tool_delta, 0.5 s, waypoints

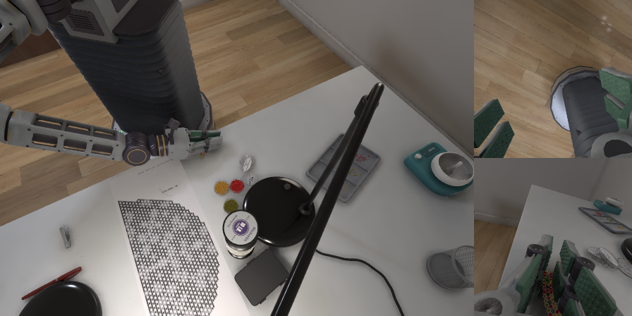R -92 663 445, 92 26 28, 30 -1 -96, 13. L 6 459 954, 0 100 0, -29 0 -96, 112. Camera 691, -3 87 50, 100 4 0

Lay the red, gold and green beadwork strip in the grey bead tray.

R500500500502500500500 L500500500500500500500
